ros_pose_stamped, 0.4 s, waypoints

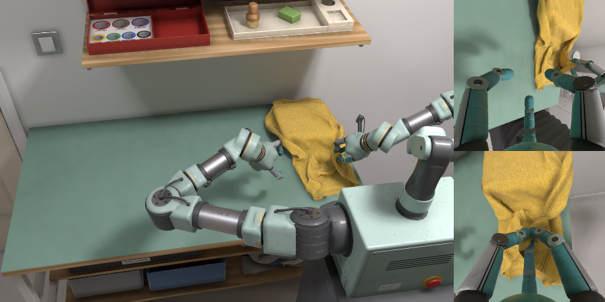R 519 -52 872, 57 29 -77, -40 -73 -56, 0, tips 0 -7 147, 6 2 148, -9 5 148. L 452 195 917, 38 -50 -78, 55 -55 62, 60, tips 0 38 146, 33 -19 146, -33 -19 147. Base. Camera -551 503 1993, 70 -11 -70, -14 -99 1
right_pose: {position: {x: 0.5188, y: -0.0517, z: 0.8717}, orientation: {x: -0.898, y: 0.284, z: -0.240, w: 0.236}}
right_gripper: {position: 0.0000}
right_thumb: {thumb_x: 0.0000, thumb_y: -0.0070, thumb_z: 0.1473}
right_index: {index_x: 0.0056, index_y: 0.0024, index_z: 0.1477}
right_middle: {middle_x: -0.0093, middle_y: 0.0054, middle_z: 0.1483}
left_pose: {position: {x: 0.4516, y: 0.1946, z: 0.9169}, orientation: {x: 0.877, y: 0.348, z: 0.090, w: 0.320}}
left_gripper: {position: 0.0596}
left_thumb: {thumb_x: 0.0000, thumb_y: 0.0379, thumb_z: 0.1464}
left_index: {index_x: 0.0326, index_y: -0.0191, index_z: 0.1464}
left_middle: {middle_x: -0.0326, middle_y: -0.0190, middle_z: 0.1465}
base: {forward: 0.0000, left: 0.0000, turn_left: 0.000}

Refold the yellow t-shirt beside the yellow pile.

right_pose: {position: {x: 0.5182, y: -0.0304, z: 0.8488}, orientation: {x: -0.902, y: 0.285, z: -0.240, w: 0.217}}
right_gripper: {position: 0.0378}
right_thumb: {thumb_x: 0.0000, thumb_y: 0.0204, thumb_z: 0.1287}
right_index: {index_x: -0.0261, index_y: -0.0152, index_z: 0.1177}
right_middle: {middle_x: 0.0261, middle_y: -0.0150, middle_z: 0.1177}
left_gripper: {position: 0.0603}
left_thumb: {thumb_x: 0.0000, thumb_y: 0.0380, thumb_z: 0.1464}
left_index: {index_x: 0.0333, index_y: -0.0193, index_z: 0.1463}
left_middle: {middle_x: -0.0328, middle_y: -0.0194, middle_z: 0.1465}
